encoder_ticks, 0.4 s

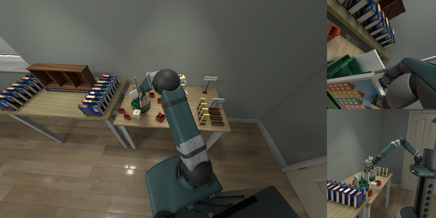R joints -7 44 90 0 -31, 740 83 220, 25 -28 -93, 85 52 8, 7, tips 16 35 124, 22 56 125, 4 57 125. Torso joints 646. Base. Head -19 50. Camera 13 148 873, 60 -21 -77, -32 -95 0
1965,2544,3076,2047,1700,7,16,35,124,22,56,125,4,57,125,646,0,0,2048,1835,2621

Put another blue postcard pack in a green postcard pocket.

1967,2556,3074,2040,1692,0,17,50,119,20,47,121,4,53,123,646,0,0,2048,1834,2621
